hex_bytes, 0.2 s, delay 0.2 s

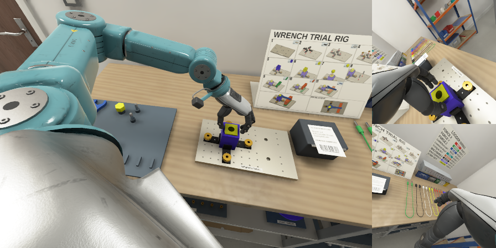R 549 175 22, 0 100 1, 76 -1 64, 96, tips 15 -12 123, 21 106 124, 4 106 125. L 148 415 342, 3 100 -3, -98 3 19, 50, tips 15 -15 125, 24 -79 126, 6 -79 126. Base. Head 50 50. Camera 520, 0 76 65, 100 0 0

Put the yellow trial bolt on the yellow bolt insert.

8008008008008008000008008008008008008008008008007EC87F6F68017FF7E4791800800800800800800800800800800800800800800
